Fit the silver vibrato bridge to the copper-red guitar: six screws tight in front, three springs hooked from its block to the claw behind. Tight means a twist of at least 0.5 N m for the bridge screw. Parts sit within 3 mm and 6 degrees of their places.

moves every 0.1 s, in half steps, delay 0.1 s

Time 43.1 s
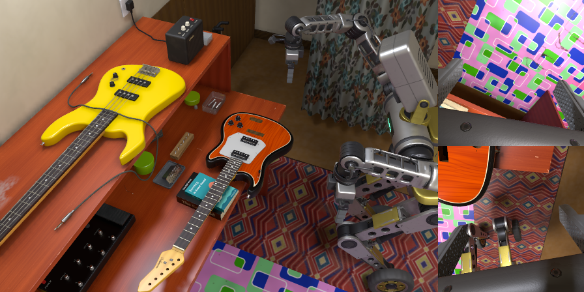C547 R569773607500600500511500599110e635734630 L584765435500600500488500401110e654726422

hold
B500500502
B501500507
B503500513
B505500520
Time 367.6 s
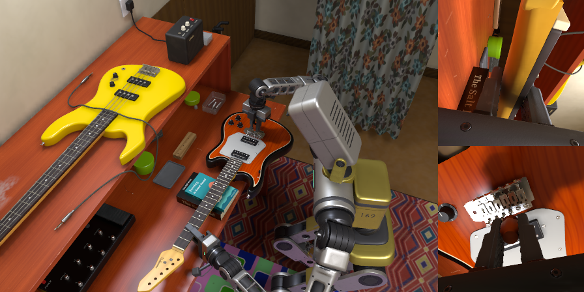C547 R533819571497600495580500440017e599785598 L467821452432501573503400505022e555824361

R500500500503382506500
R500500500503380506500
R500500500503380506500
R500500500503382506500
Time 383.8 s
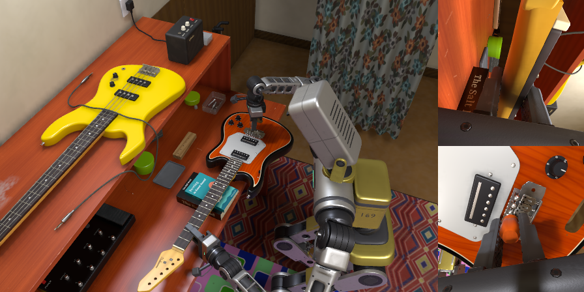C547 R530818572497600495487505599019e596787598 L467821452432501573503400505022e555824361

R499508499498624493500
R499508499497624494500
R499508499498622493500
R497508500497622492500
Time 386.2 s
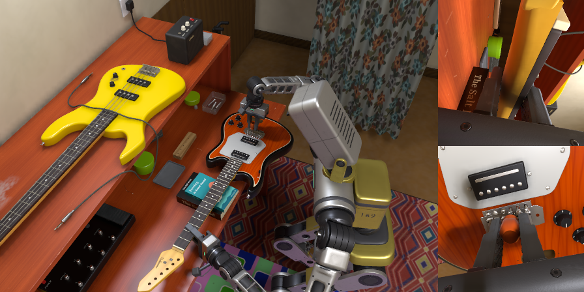C547 R530818572497600496417500555019e597786598 L467821452432501573503400505022e555824361

R499508499497530497500
R499508499499508499500
hold
R500508500499500499500
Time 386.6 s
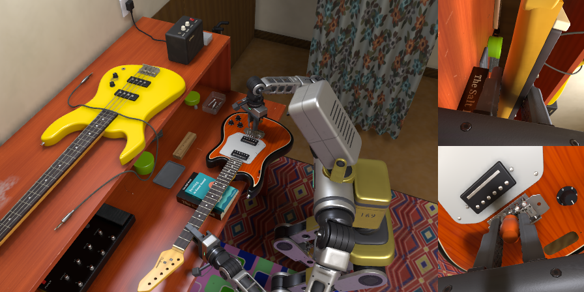C547 R530818572497600496439502579019e596786598 L467821452432502573503400505022e555824361

R500506500500482500500
R500504500501460501500
R499504499501448501500
R499504499501442501500
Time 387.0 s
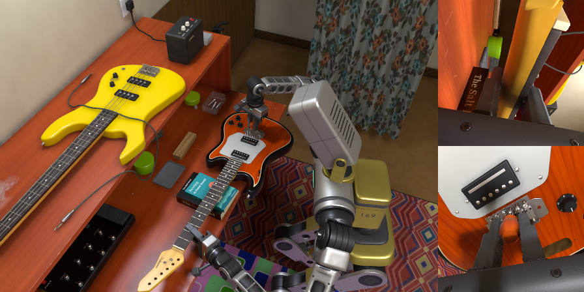C547 R530818572497600495429501570019e597786598 L467821452432501573503400505022e555824361

R500500500502422504500
R500494500503400506500
R500494500503390506500
R497498500503388506500
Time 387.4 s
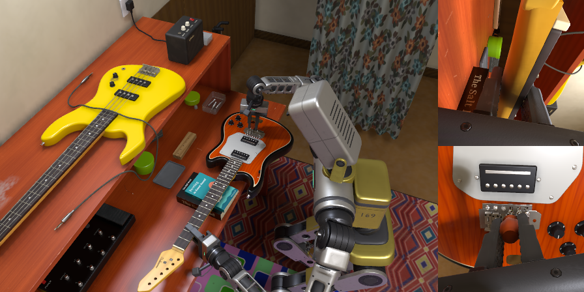C547 R530817572497600495400498509017e596786598 L467821452432501573503400505022e555824361

R497500500503388506500
R499500499503390506500
R499500499503390506500
R499500499503390506500
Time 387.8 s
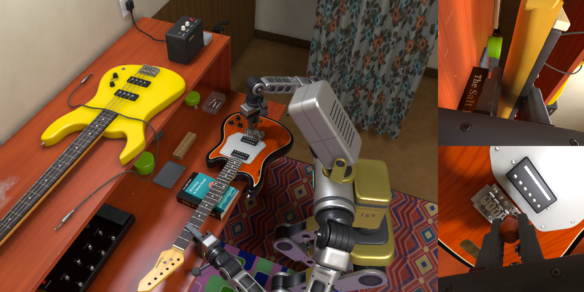C547 R530817572498600495427495432017e595787598 L467821452432501573503400505022e555824361

R500500500503390506500
R500500500503388506500
R500500500502388504500
R499500499502390504500
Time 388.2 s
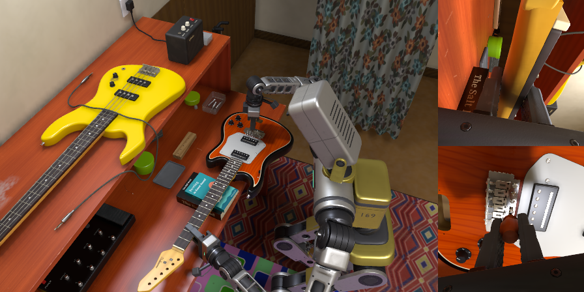C547 R530817572497600496502496400017e595787598 L467821452432501573503400505022e555824361

R499500499502390507500
R500500500502388507500
R500502500503388506500
R500502500503390506500
